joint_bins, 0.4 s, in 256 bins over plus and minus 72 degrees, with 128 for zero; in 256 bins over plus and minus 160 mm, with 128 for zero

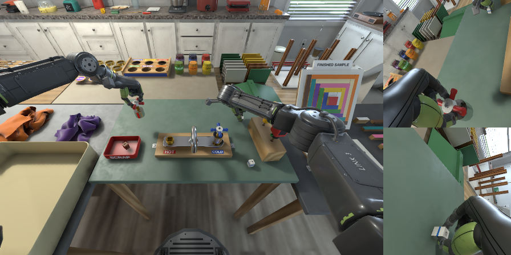R joints 76 19 -91 58 37 -85 60, 642 -249 867, -18 -42 -89, 92 -40 0, 4, tips 15 33 124, 16 59 125, 7 44 71, -10 40 63, -21 39 56. L joints 100 48 -104 79 110 -49 -20, 596 233 994, 1 0 -100, -71 70 -1, 11, tips 15 -28 124, 15 -63 125, 7 -45 63, -10 -43 56, -22 -41 51. Torso joints 423. Base. Head 0 48. Camera 104 1 1390, 67 0 -75, 0 -100 0

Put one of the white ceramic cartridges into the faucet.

130 131 129 134 128 127 126 0 128 128 128 128 128 128 128 128 126 128 128 126 128 128 127 128 128 128 128 128 128 128 0 128 128 128 128 128 128 128 128 128 128 128 128 128 128 128 128 128 128 128 128 128
